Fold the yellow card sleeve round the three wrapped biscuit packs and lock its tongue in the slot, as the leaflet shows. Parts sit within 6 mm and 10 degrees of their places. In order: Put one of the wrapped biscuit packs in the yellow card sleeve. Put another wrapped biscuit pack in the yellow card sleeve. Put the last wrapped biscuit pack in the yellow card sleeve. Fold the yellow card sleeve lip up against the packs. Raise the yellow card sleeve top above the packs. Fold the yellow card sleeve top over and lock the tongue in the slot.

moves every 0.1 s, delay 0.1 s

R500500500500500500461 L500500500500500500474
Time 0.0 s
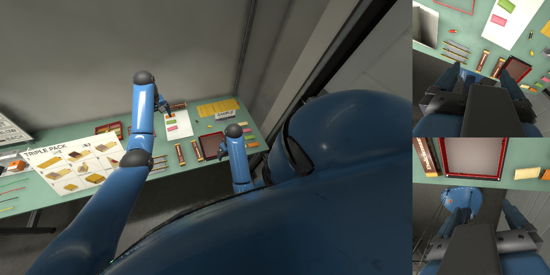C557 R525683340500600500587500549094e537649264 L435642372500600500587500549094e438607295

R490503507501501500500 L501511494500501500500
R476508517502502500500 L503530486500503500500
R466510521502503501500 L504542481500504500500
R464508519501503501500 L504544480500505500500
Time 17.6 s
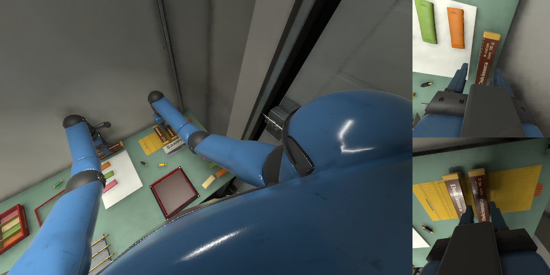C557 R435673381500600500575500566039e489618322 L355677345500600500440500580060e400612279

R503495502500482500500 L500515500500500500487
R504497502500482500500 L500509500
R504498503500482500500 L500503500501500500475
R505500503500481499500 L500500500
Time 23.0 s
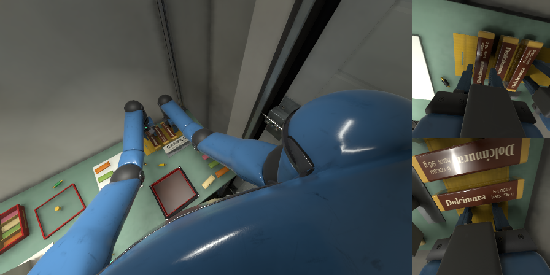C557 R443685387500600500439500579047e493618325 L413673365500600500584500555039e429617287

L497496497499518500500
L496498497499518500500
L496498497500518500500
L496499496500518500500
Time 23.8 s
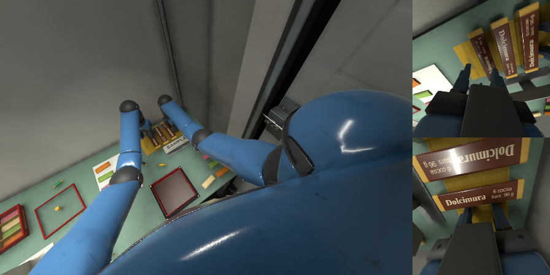C557 R443685387500600500439500579047e493618325 L410671363500600500600500503047e427619285

L496502497500518500500
L497502497500518500500
L497503497500518500500
L497503497500518500500
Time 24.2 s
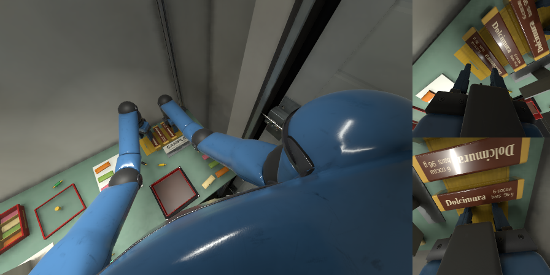C557 R443685387500600500439500579047e493618325 L409672361500600500597500476047e427620284

L497504497500518500500
L498504498500519500500
L498504498500519500500
L498504499500518501500
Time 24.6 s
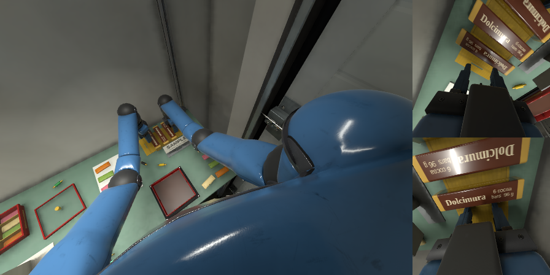C557 R443685387500600500439500579047e493618325 L407674360500600500588500452047e426621283

L499505499500518501500
L500505499500518500500
L499507498500517500500
L499518499500513500500
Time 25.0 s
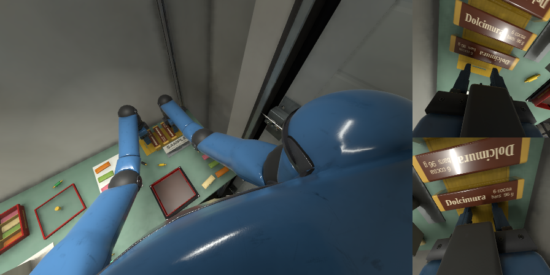C557 R443685387500600500439500579047e493618325 L407677360500600500569500427047e426621282

R499500499 L500527500500508500500
R494500496 L504519503
R490500492 L508507506501501500500
R490500491 L510500507
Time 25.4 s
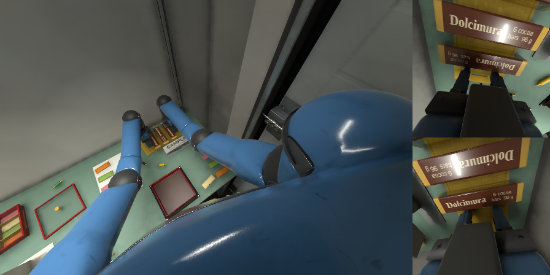C557 R441685386500600500439500579047e492618325 L408685361500600500561500421047e426621283

R492500492 L509500506500500500500
R494499495 L506499505
R496498497499500501500 L502499501
R499489500497500504500 L489499491
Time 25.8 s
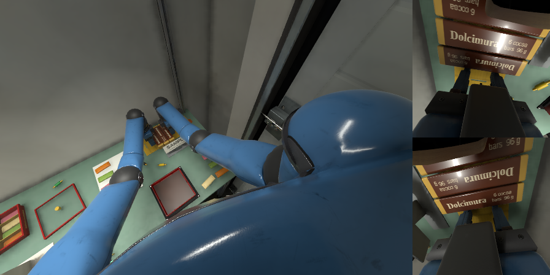C557 R438685383500600500439500579047e490618323 L411685363500600500561500420047e427618285

R501479501494500507500 L475498480
R495476495492500510500 L467498474
R486479488491500512500 L466500474
R481492485491500512500 L475504481
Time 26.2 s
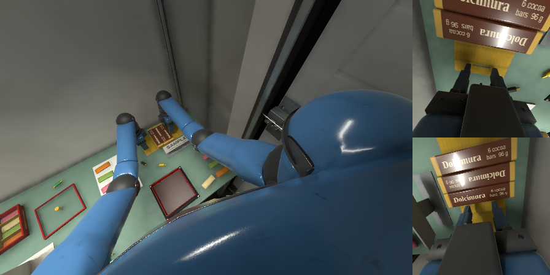C557 R437678382490599492439500579047e493619324 L402684356500600500561500420047e424624279

R480504485492500511500 L486508489
R488509491495500507500 L495510496
R496509497 L500510500
R500505500 L501505501
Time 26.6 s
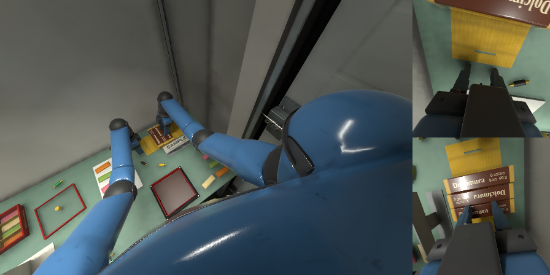C557 R430678377476595482439500579047e494619325 L394688350500600500561500420047e422627275

L501503500
hold
hold
L504502503
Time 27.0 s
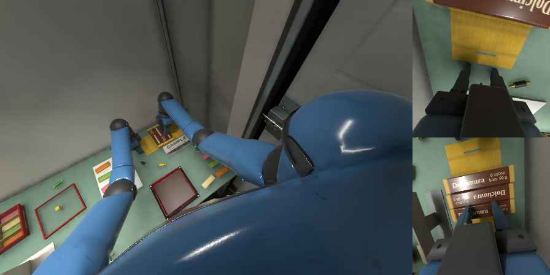C557 R429678377475595482439499579047e493619326 L394688351500600500561500420047e421626276

L507501505
L506498505
L503496503
L500498500
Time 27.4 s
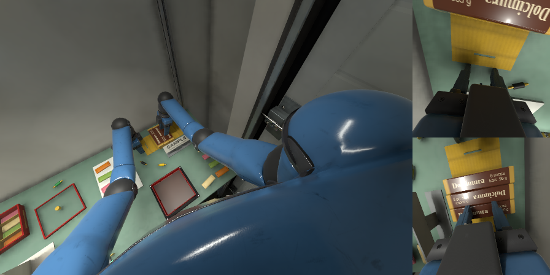C557 R429678377475595482439500579047e493619326 L396688352500600500561500421047e422626277

L498502498
L499503500
L502502503501500499500
L503499503504500495500
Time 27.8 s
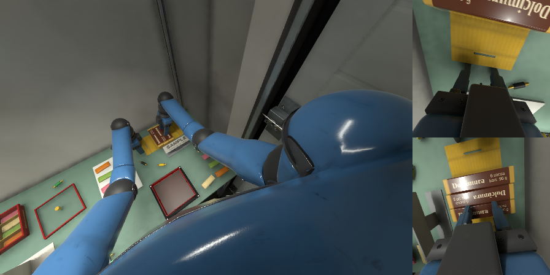C557 R429678377475595482439499579047e493619325 L395688352500600500561500420047e421626276

L503497502508500490500
L502495502508500490500
L502492502505500493500
L503490503
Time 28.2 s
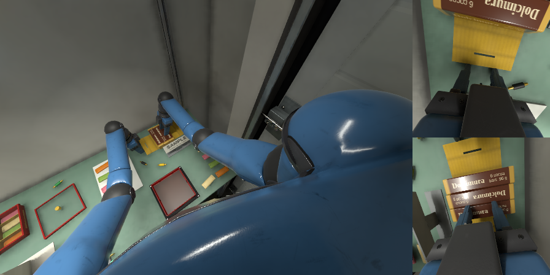C557 R430678377475595482439500579047e493619326 L396687352512599509561500421047e420628273

L504488503
L506486504499500502500
L506486505497500504500
L508485506496500505500
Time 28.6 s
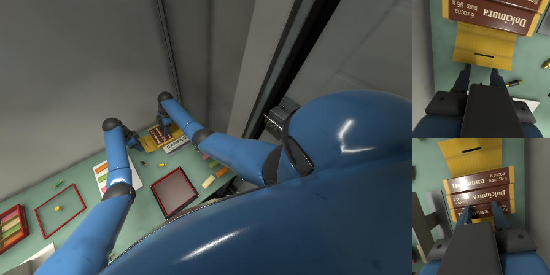C557 R429678377475595482439500579047e493619326 L397681353511599509561500421047e420628273

L510485508495500506500
L512487510495500506500
L513491511496500506500
L515495512
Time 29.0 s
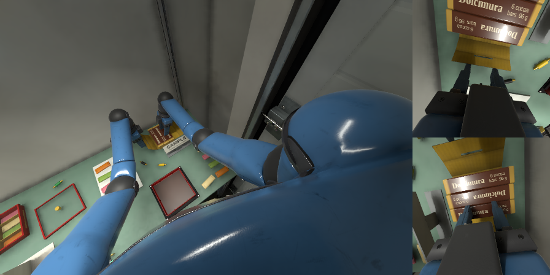C557 R429678377475595482439499579047e493619326 L401675356502600502561500421047e423624279

L516498513499500501500
L518500514
L519502515
L517505513
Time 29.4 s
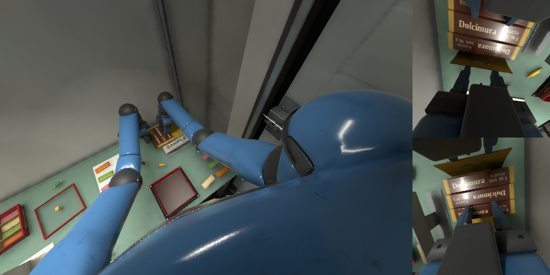C557 R429678377475595482439500579047e493619325 L409675362500600500561500421047e426620283

L513508510
L508509506
L503510503
L496508498
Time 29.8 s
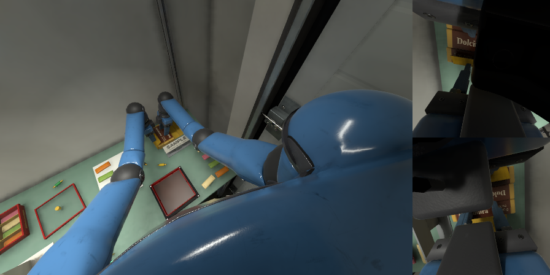C557 R429678377475595482439499579047e493619326 L414678366499600500561500420047e429617287

L490504493
L487503490
L487505490
L490506493
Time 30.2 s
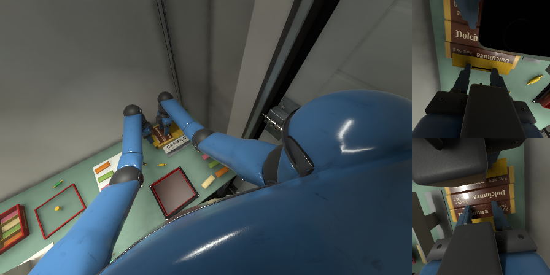C557 R429678377475595482439499579047e493619325 L410679363500600500561500420047e427619285

R500502499 L494505496
R500494499 L496505497
R502486502500500499506 L497502498500500500500
R516488514502500497500 L498488498502500497500
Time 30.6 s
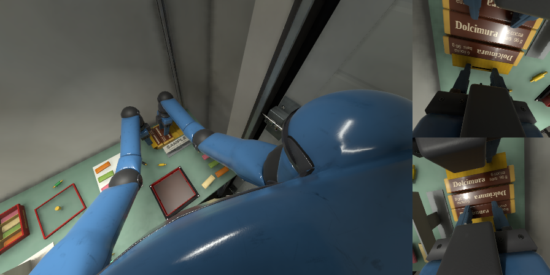C557 R429676377475595482439499579047e493619325 L408679361500600500561500420047e426620284

R532496526504500495500 L501474501505500494500
R541501530504500494500 L516478512508500490500
R542502531505500493500 L530492522510500487500
R541505531505500493500 L526507519511500486500
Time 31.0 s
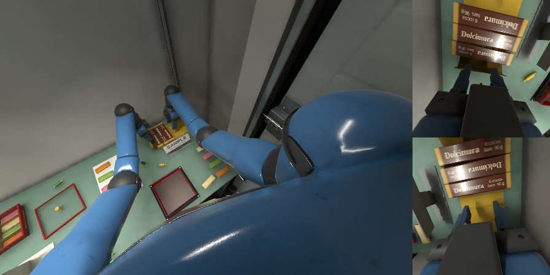C557 R443675388483598487439500579053e497619328 L413672364512599509561500420047e426622282

R540508531505500493500 L514516511511500486500
R539511530505500493500 L504518504509500487500
R538512529506500493500 L499513500508500490500
R532520524506500493500 L499506499505500494500
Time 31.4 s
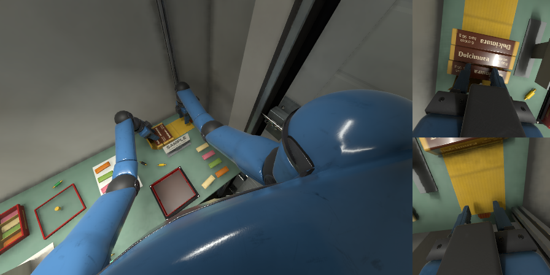C557 R461679401493600494439500579053e502616333 L418678369531592523560500420047e424624279

R525528518505500494500
R514523510503500496500 L500504499
R503512504
hold
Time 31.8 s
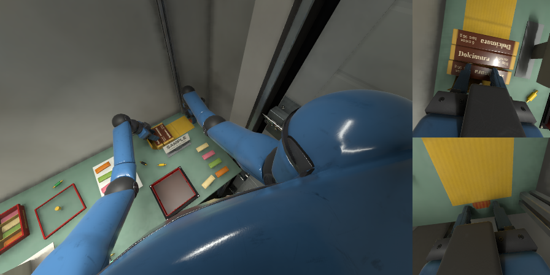C557 R470688408500600499439501579053e504613337 L418678369534590526560500420046e422625278

hold
R499502499
hold
R497501498
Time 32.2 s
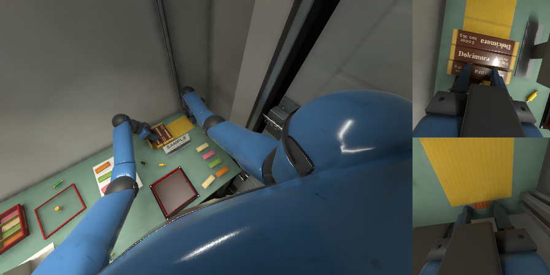C557 R470688408500600500439500579053e504613338 L418678369534590526561500420046e422625278

R492501495
R491499494
R493495495
R498495499
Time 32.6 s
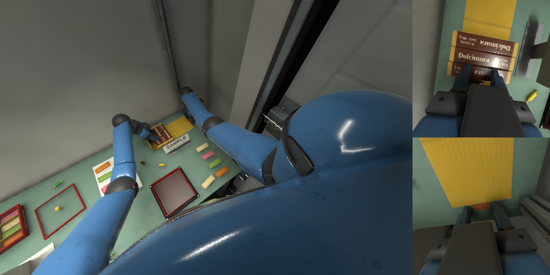C557 R468688407501600500439500580053e503613337 L418678369534591526560500420047e422625278

R501502501
R502506501
R499504499
R496499498500500501500
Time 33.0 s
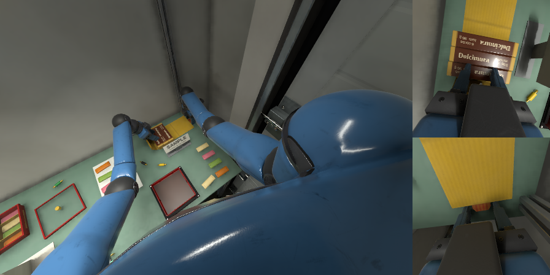C557 R468688407500600500439500579053e503613337 L418678369534590526560500420047e422625278

R496496498498500503500
R496491498497500504500
R496485498497500504500
R495481497496500505500
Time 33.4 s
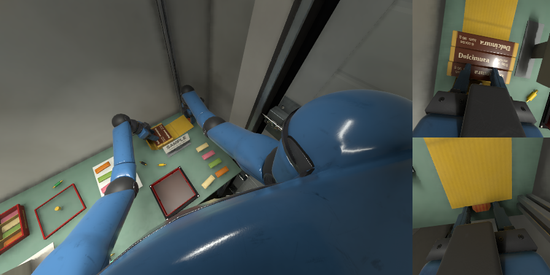C557 R467685406497600498439500580053e503614337 L418678369534591526560500420047e422625278

R495480497495500506500
R494480496493500509500
R492481495491500512500
R491483493489500514500
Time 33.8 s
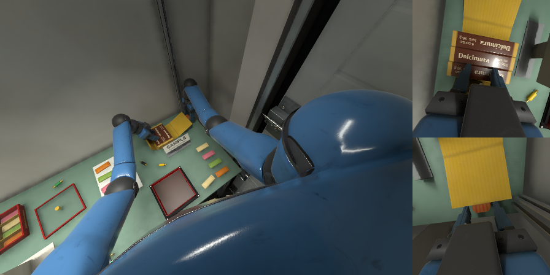C557 R466676405485598489439500580053e506613338 L418678369534590526560500420047e422625278

R490485493488500515500
R489487492489500514500
R488488491491500512500
R486485491495501510504
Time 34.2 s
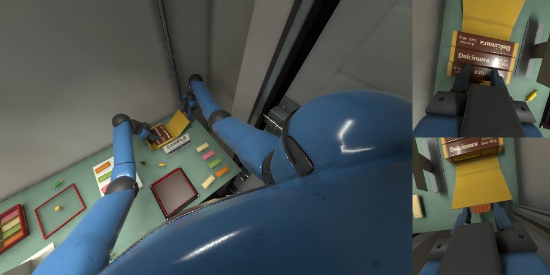C557 R461670401465590474439500579053e509610342 L418678369534590526560500420047e422625278

R483480490501503508500
R482477488506505507507
R480477484508505507500
R478478482509505507508
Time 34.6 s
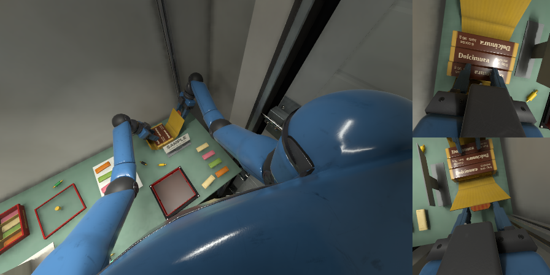C557 R454661397453586479444490582059e510617337 L418678369534590526560500420047e422625278

R476481481511504507500
R474484480512503508500
R474488478514502508500
R480491481514500508500
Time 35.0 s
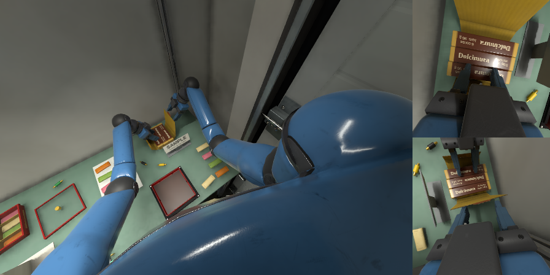C557 R445653389445583494450472582061e510629324 L418678369534590526560500420047e422625278

R500495493512497509500
R519499505511495509500
R526503510510494508500
R525505510510493507500
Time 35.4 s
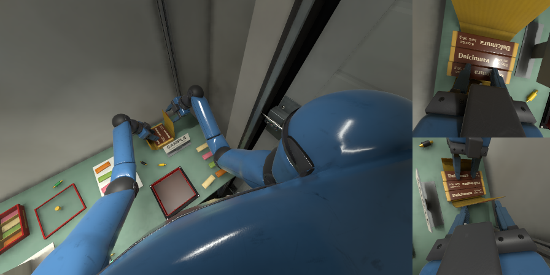C557 R446651386433574508452449571061e515637314 L418678369534590526560500420047e423625278

R523507509511492505500
R519508506510493504500
R510504504505496502500
R503502502
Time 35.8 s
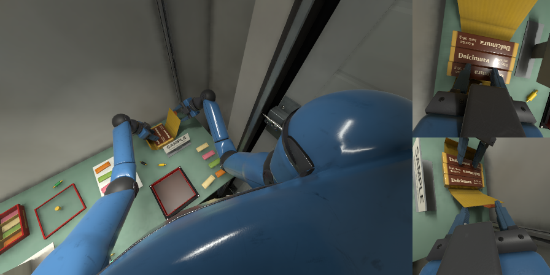C557 R455654388427567511450436558061e522640311 L418678369534590526560500420047e422625278

R500500501500500500500
hold
hold
R500501501498501500500
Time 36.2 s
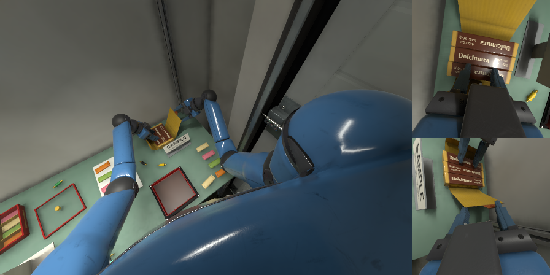C557 R455654389427567511449435557061e522640311 L418678369534590526560500420047e422625278

R500503501497502501500
R499504500
R498506499501500500500
R499509500505495499500
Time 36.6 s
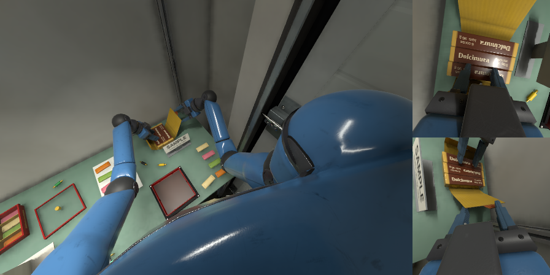C557 R455655389426567511451436560061e522640310 L418678369534590526560500420047e422625278

R501513500509491498500
R498518498512488498500
R495521495513488498500
R495517494510491498500
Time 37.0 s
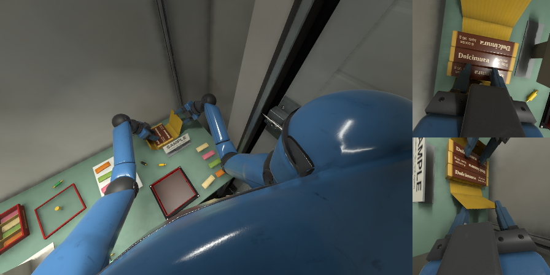C557 R454660388426567511443429542061e523640309 L418678369534591526560500420047e422625278

R496511496506494498500
R498510498501499497500
R499510499498503495500
R499510500498506494500
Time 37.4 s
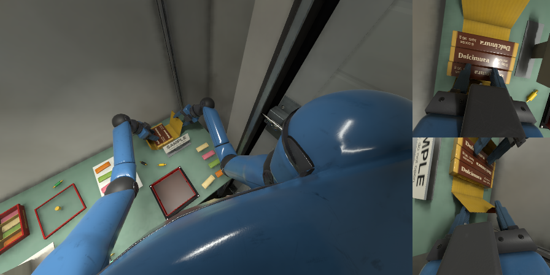C557 R453665387428568512438429534061e523641307 L418678369534590526560500420047e422625278

R498508500499508494500
R499508500498509494500
R499507500496509495500
R499504501496507498500
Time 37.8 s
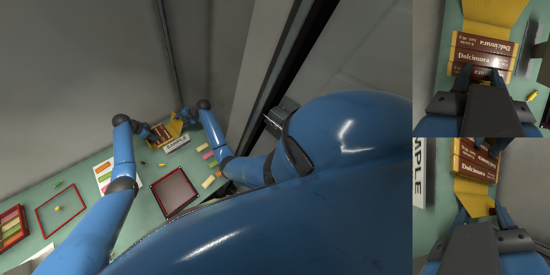C557 R453668387435574518437434541061e521642305 L418678369534590526560500420047e422625278

R500502501497504500500
R500501501498502501500
R499498501500500501500
R499488500503493502500
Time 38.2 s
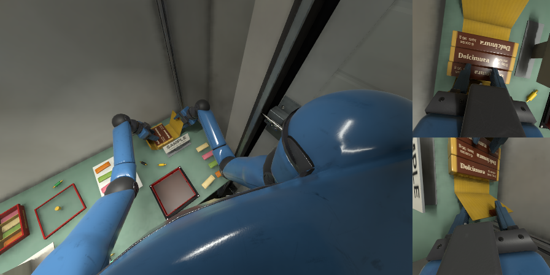C557 R453669387438576519438437548061e521642305 L418678369534591526560500420047e422625278

R499478500506488503500
R498471498507488501500
R496471496507491498500
R496482498
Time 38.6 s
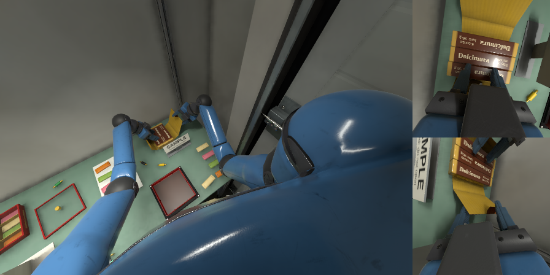C557 R453658387434573516433432532061e521641307 L418678369534590526560500420047e422625278

hold
R500500501500500500500
hold
hold
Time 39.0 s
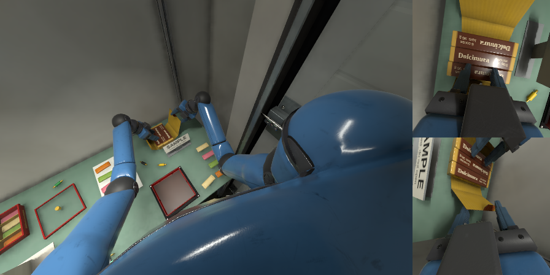C557 R452655386434574516432433529061e520641308 L418678369534590526560500420047e422625278

hold
R511507516497497496500 L500498500
R523514532494495492500 L498491498499500501500
R526516534493494491500 L486485490496500506500
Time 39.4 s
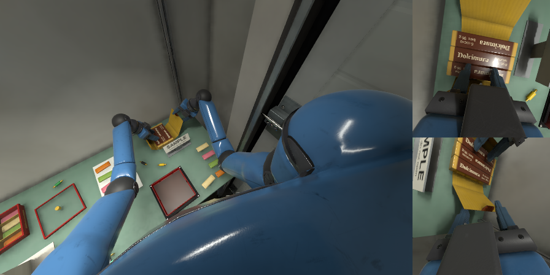C557 R456657391437577512428436529061e520639311 L418677369534591525560500420047e423625278

R524517527492493490496 L473484480492500511500
R521516520491492489500 L465490473491499512500
R517517513491491489503 L465502472491499511500
R508522505490490490500 L478525482493500508500
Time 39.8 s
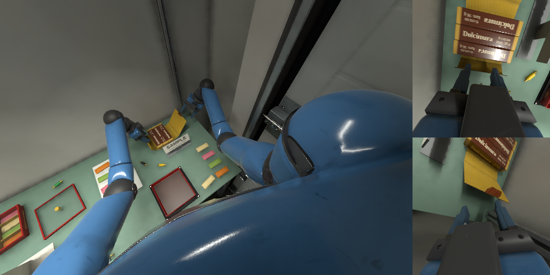C557 R465665402449586495417452527059e518628327 L406672359520597516561500421047e421626276

R496525497488490494534 L493541495496501505500
R482519486488490501500 L503531502
R472509478491491507517 L505510504
R468498474497492510500 L504500503
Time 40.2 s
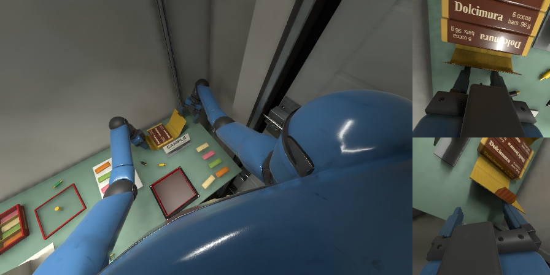C557 R461674398454585473411459521094e514616338 L404684357514598511560500420047e422626275

R466492471501492510500
R466494472504494506500
R468499475505496501500 L500499499
R480501485503497500500
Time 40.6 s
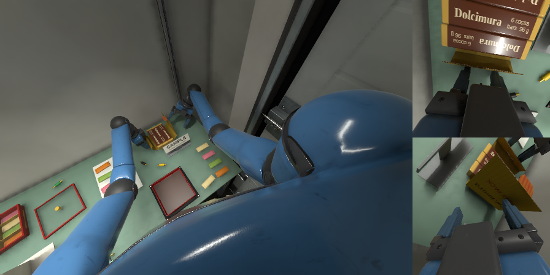C557 R447672387448580470415449511094e510620333 L404684358514598511560500420047e422626276

R493500495
hold
hold
hold
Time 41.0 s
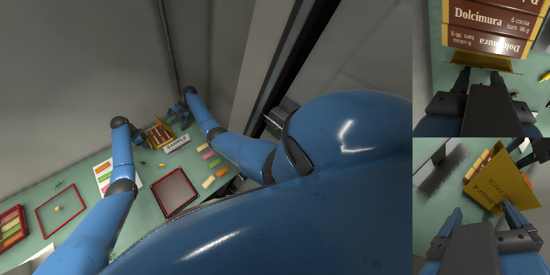C557 R443672384449580470415449508094e508622330 L404684358514598511560500420047e422626276

hold
hold
R487507490498504497500 L501498501
R476513482497507496500 L503497502
